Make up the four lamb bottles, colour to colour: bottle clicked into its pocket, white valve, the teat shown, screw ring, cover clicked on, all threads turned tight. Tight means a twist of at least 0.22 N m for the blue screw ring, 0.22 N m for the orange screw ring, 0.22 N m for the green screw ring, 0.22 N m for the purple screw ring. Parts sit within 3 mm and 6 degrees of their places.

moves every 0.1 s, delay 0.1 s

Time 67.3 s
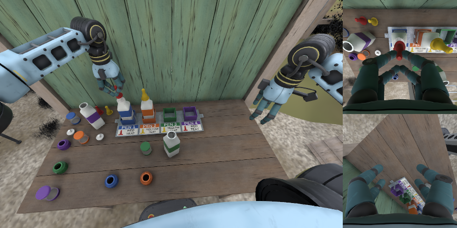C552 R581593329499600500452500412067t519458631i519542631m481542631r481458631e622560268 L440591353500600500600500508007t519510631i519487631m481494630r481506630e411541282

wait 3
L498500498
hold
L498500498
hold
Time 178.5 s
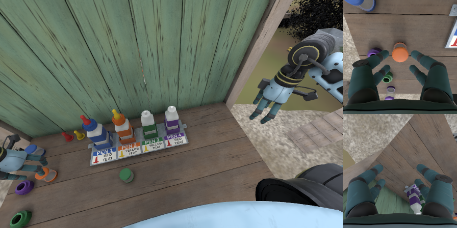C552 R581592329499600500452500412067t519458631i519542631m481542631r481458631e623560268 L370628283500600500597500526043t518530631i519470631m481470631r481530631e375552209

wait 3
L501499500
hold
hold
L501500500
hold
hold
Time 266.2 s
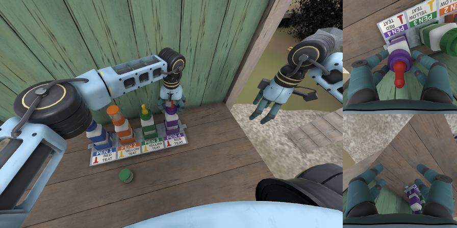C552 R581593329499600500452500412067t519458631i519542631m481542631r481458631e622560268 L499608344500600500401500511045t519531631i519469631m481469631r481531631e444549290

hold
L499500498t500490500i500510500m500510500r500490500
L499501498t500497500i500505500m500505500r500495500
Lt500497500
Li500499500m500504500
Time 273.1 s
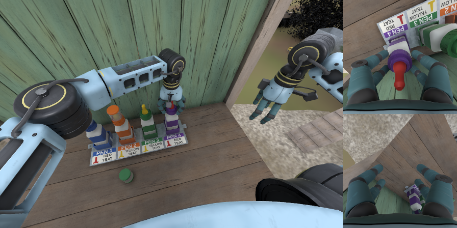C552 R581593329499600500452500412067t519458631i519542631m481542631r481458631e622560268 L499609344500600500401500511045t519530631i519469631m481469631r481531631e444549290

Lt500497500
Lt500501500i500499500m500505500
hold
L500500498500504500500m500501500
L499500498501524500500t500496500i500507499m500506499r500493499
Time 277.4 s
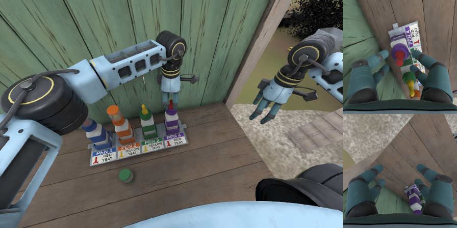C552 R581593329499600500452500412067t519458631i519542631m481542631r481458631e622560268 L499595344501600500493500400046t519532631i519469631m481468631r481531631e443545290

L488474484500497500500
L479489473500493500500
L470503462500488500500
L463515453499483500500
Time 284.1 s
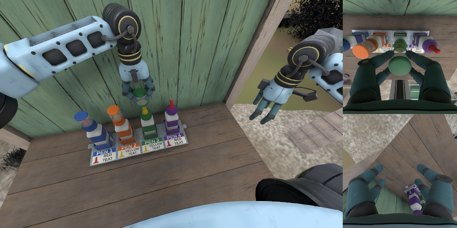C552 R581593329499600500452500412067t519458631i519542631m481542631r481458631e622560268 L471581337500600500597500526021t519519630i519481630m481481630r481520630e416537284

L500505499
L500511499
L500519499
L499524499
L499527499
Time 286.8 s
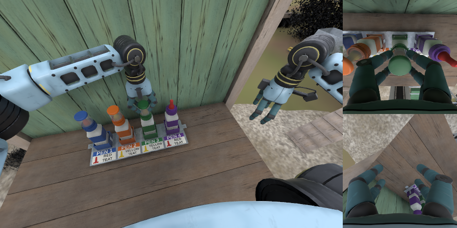C552 R581593329499600500452500412067t519458631i519542631m481542631r481458631e622560268 L471597337500600500597500526026t519521630i519478630m481478630r481522630e415544285

L499476498t499510500i500491500m500491500r500509500
L499467495t499506501i500494501m500494501
L498466489m500498501r500502501
L494472477
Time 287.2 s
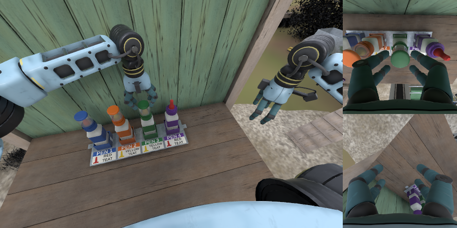C552 R581593329499600500452500412067t519458631i519542631m481542631r481458631e622560268 L471590336500600500597500526043t519530631i519470631m481470631r481531630e415541284

L489481464
L482491451
L474499445e457498473
L464508450
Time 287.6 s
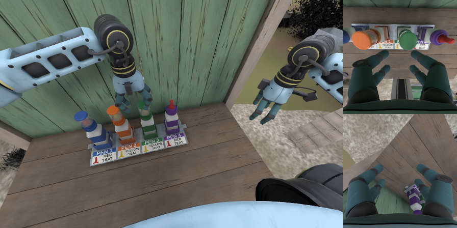C552 R581593329499600500452500412067t519458631i519542631m481542631r481458631e622560268 L467583325500600501597500526044t519530631i519470631m481470631r481530631e407538280

L455514460
L443520474
L434523484
L428525487
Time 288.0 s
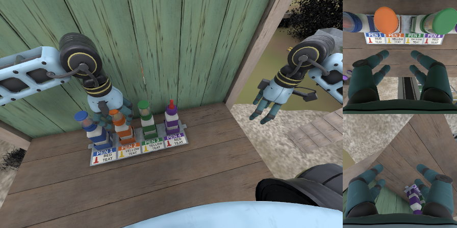C552 R581593329499600500452500412067t519458631i519542631m481542631r481458631e622560268 L452588313500600501597499526044t519530631i519470631m481470631r481530631e392540269

L427525485
L429525477
L432525469
L437524460
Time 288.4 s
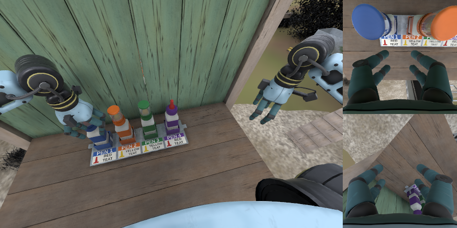C552 R581593329499600500452500412067t519458631i519542631m481542631r481458631e622560268 L429597307501600501597499526044t519530631i519470631m481470631r481530631e380546251

L441523453
L446522446
L451521441
L455520438
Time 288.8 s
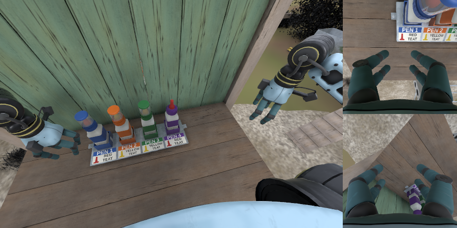C552 R581593329499600500452500412067t519458631i519542631m481542631r481458631e623560268 L409604291501600501597499526044t519530631i519470631m481470631r481530631e374550226

L458520435e514503418
Re500501500 L461519434e524503418
L464519432
L466518431
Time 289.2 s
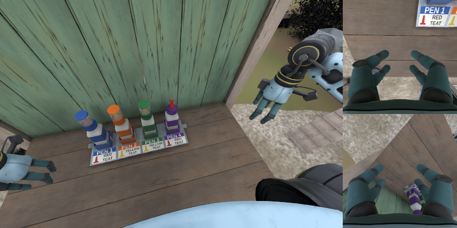C552 R581592329499600500452500412067t519458631i519542631m481542631r481458631e622560269 L395611270500600501597500526044t519530631i519470631m481470631r481530631e378551198

L467518430
L468517430e552495438
L469517430e554493447
L472517433e552494457
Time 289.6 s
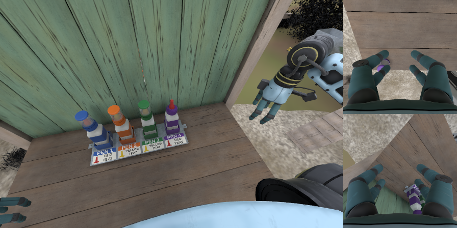C552 R581593329499600500452500412067t519458631i519542631m481542631r481458631e622560269 L384617247500600501597499526044t519530631i519470631m481470631r481530631e393550174

L474517438
L479517448e532485481
L483518460e517476492
L489519475e502473502
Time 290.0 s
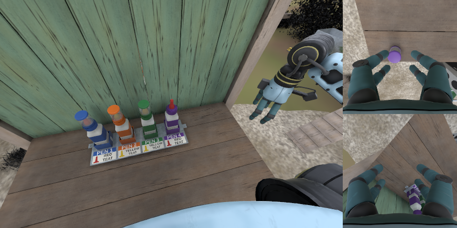C552 R581593329499600500452500412067t519458631i519542631m481542631r481458631e622560269 L375624226501600501597499526044t519530631i519470631m481470631r481530631e410545162

L494519487e494477506
L498514495e493486506
hold
L500502500
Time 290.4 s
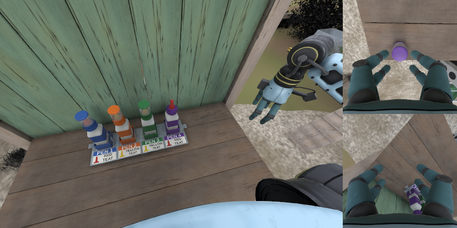C552 R581593329499600500452500412067t519458631i519542631m481542631r481458631e622560269 L374629222500600500597500526044t519530631i519470631m481470631r481530631e409540163

hold
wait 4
L501500500
hold
hold
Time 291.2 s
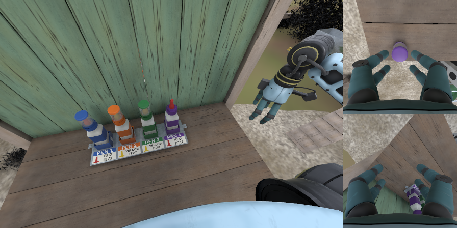C552 R581593329499600500452500412067t519458631i519542631m481542631r481458631e622560269 L374629223500600500597500526044t519530631i519470631m481470631r481530631e408539164

L500500500
hold
L500500500
hold
L500504500
L500511500
L499519500
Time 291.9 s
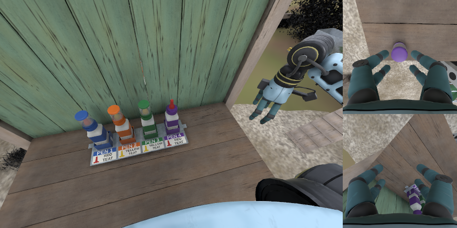C552 R581593329499600500452500412067t519458631i519542631m481542631r481458631e622560269 L374629223500600500597500526044t519530631i519470631m481470631r481530631e408539164

L500525499
L500526499
L500523499
L500516500e493507504
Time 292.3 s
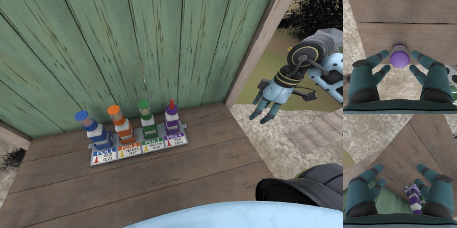C552 R581593329499600500452500412067t519458631i519542631m481542631r481458631e622560269 L374637223500600500597500526044t519530631i519470631m481470631r481530631e404541166

L500509500
hold
hold
hold
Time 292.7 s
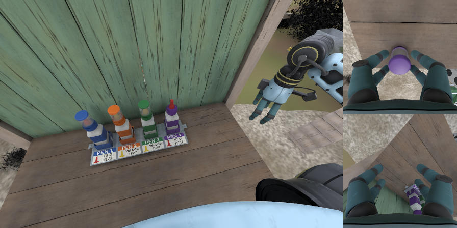C552 R581593329499600500452500412067t519458631i519542631m481542631r481458631e622560269 L374641223500600500597500526044t519530631i519470631m481470631r481530631e403542167

Lt500494500i500506500m500506500r500493500
Lt500488500i500512500m500512500r500487500
Lt500491500i500509500m500509500r500491500
Lt500495499i500508498m500508498r500492498
Lt500491496i500515494m500515494r500484494
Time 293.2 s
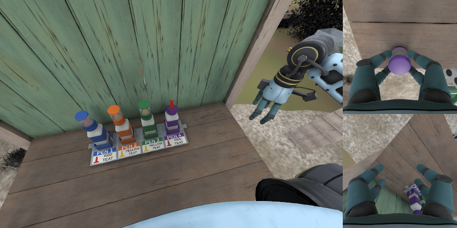C552 R581593329499600500452500412067t519458631i519542631m481542631r481458631e622560269 L374641223500600500597500526028t519521632i519477632m481478631r481522632e403542167

Lt500486494i500524490m500523490r500476490
L500498500t500486494m500523490r500476489
L501488500499500500500t500487495m500522491
L501476502r500477490
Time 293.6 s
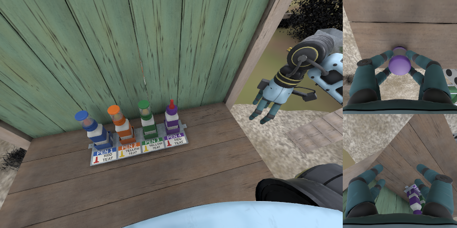C552 R581593329499600500452500412067t519458631i519542631m481542631r481458631e622560269 L374641223500600500597500526023t519519630i519480630m481480630r481520631e403542167

L502461505i500522491r500478491e514491492
L504450508e516490492
L508442513e516491492
L512439519e511493494
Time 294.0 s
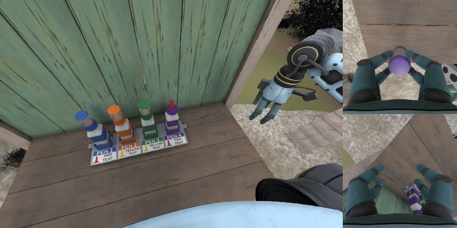C552 R581593329499600500452500412067t519458631i519542631m481542631r481458631e622560269 L375630224500600500597500526022t519518630i519480630m481481630r481520630e407539165

L517441527
L521443535
L525448543
L528452549
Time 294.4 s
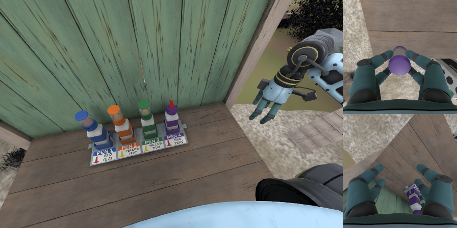C552 R581593329499600500452500412067t519458631i519542631m481542631r481458631e622560269 L379610233500600499597501526022t519518630i519480630m481481630r481520630e408537164

L532457554e455507535
L534462557e449510546
L536467560e445514560
L538472562
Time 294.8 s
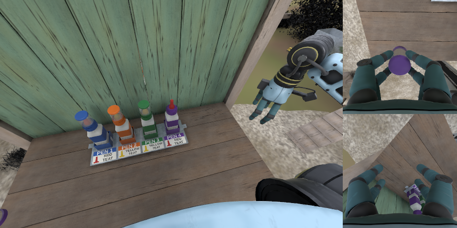C552 R581593329499600500452500412067t519458631i519542631m481542631r481458631e622560269 L389595250499600499597501526022t519518630i519480630m481481630r481520630e395539174

L540476563
L541479564
L543481564
L544483563
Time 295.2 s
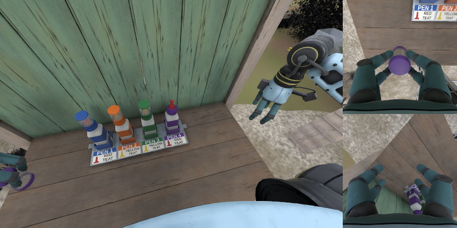C552 R581593329499600500452500412067t519458631i519542631m481542631r481458631e622560269 L401586271499600499597501526022t519518630i519480630m481481630r481520630e377545200

L546486562
L548488562e511511594
Re500501500 L550490561e519493583
Re500501500 L551492560e525477573
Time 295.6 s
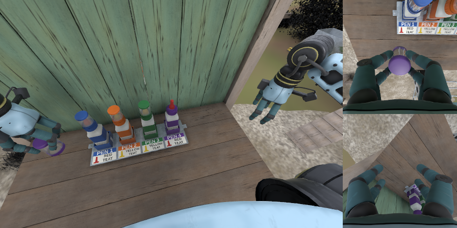C552 R581593329500600500452500412067t519458631i519542631m481542631r481458631e622561268 L415581292500600498597500526022t519518630i519480630m481481630r481520630e375553234

L553493558e530466564
L553495556e536470560
L555496553t499489497i501522491r501478491e542478557
L557497551
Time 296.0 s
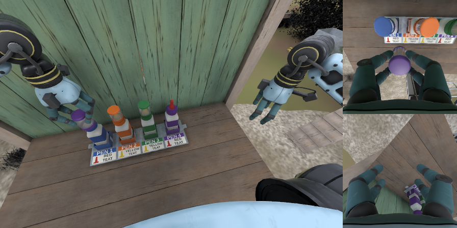C552 R581593329499600500452500412067t519458631i519542631m481542631r481458631e622561268 L432579312500600498597500526022t519518630i519480630m481481630r481520630e384545258

L561498547
L565498543
L568498538
L570497534
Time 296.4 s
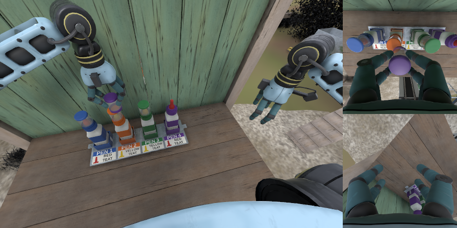C552 R581593329500600500452500412067t519458631i519542631m481542631r481458631e622561268 L452578329500600498597501526023t519519630i519480630m481481630r481520630e401540276

L572497528
L573497523
L570498517
L565499512
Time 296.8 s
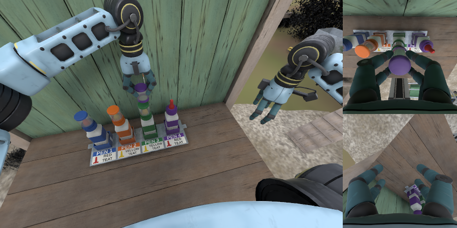C552 R581593329499600500452500412067t519458631i519542631m481542631r481458631e622561268 L475577340500600498597501526023t519519630i519480630m481481630r481520630e423538287

L555502508
L543505505
L528510503
L515513501
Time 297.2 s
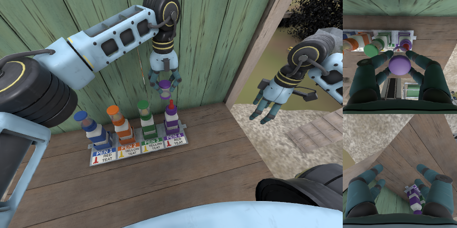C552 R581593329499600500452500412067t519458631i519542631m481542631r481458631e622561268 L494577344500600498597501526023t519519630i519480630m481481630r481520630e443537289

L506511500
L501506499
hold
hold
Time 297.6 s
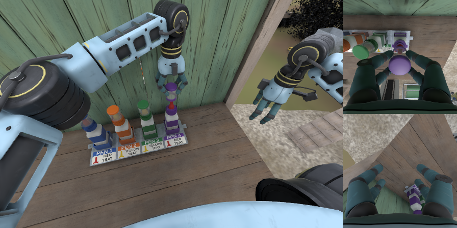C552 R581593329499600500452500412067t519458631i519542631m481542631r481458631e622561268 L499581345500600499597500526023t519519630i519480630m481481630r481520630e447539289

hold
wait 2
L498499497
hold
hold
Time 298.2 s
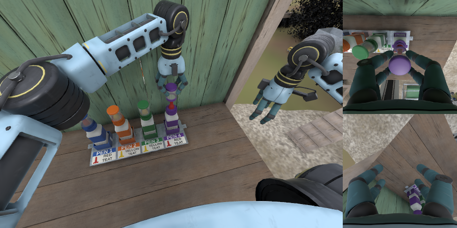C552 R581593329499600500452500412067t519458631i519542631m481542631r481458631e622561268 L498581345500600499597500526023t519519630i519480630m481481630r481520630e447539289

hold
hold
L500504497
L500508496501500500500
L500516497t499488496i501522491m501521492r501478491
